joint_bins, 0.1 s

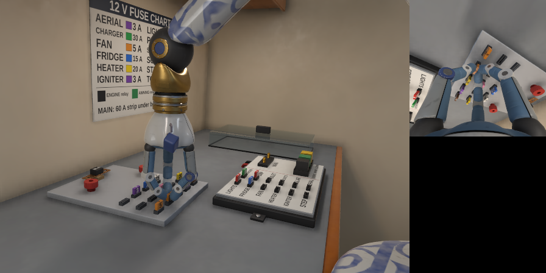R joints 0 30 11 102 -8 48 -3, 520 67 35, 0 -1 -100, 95 30 0, 3, tips 0 -12 146, 6 5 145, -6 5 145. Torso joints 503. Base. Camera 145 435 254, 61 -76 -21, -77 -63 5

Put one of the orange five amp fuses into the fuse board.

128 127 128 127 128 130 128 0 128 129 128 128 128 128 128 128 128 128 128 128 128
